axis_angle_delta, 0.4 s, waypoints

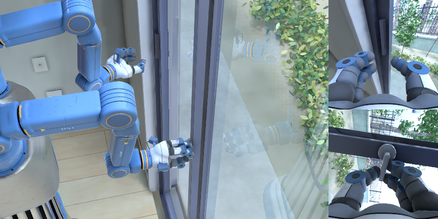R 560 -241 1048, 99 -15 -7, 8 6 99, 5, tips 0 -15 116, 14 14 117, -16 10 115. L 554 220 1049, 90 39 -18, 39 -92 0, 30, tips 0 27 116, 15 -26 117, -15 -26 118. Camera 153 -1141 2367, 23 62 -75, 93 -36 -1

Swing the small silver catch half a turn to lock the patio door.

right position: 0.1 1.5 2.4; rotation: -0.99 0.14 0.08 42.4; gripper: 0.0; thumb: 0.0 1.1 -0.7; index: 0.2 -1.0 -0.6; middle: 0.1 -0.3 -0.2
left position: 0.0 0.1 0.0; rotation: -0.82 -0.52 -0.23 0.1; gripper: 3.0; thumb: 0.0 0.0 0.0; index: 0.0 0.0 0.0; middle: 0.0 0.0 0.0
